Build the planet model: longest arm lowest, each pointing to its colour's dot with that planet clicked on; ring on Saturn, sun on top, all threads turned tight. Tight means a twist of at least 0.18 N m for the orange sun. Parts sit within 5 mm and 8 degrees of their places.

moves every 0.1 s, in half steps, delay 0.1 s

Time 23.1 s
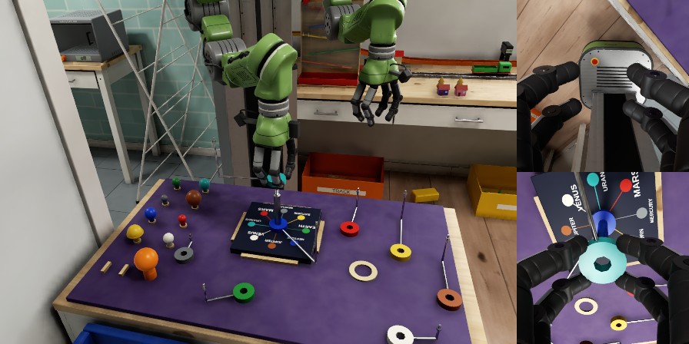C531 R502618432500600500544500590022t518481646i518519646m482518646r482481646e474573502 L566608482500600500412500453038t518527647i518473647m482473647r482527647e557566556

hold
hold
Ri501490496m501491497r501510497
Re500488500 Le500502500
R498500501
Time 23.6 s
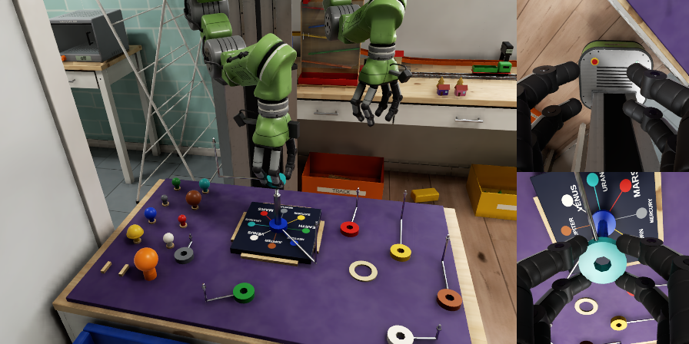C531 R502618432500600500545500589022t518481646i518519646m482518646r482481646e474571502 L566608482500600500412500453038t518527647i518473647m482473647r482527647e557566556

hold
hold
hold
R501516502
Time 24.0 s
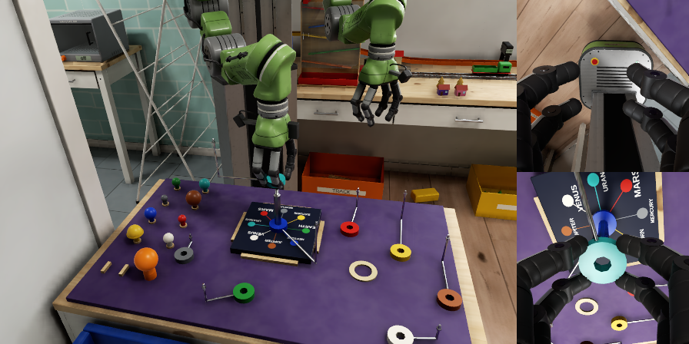C531 R502618432500600500545500589022t518481646i518519646m482518646r482481646e474570502 L566608482500600500412500453038t518527647i518473647m482473647r482527647e557566556

R502534501
R501536502
R501532502i501490496m501491497r501510496
R499530502i501490496m501491497r501510496
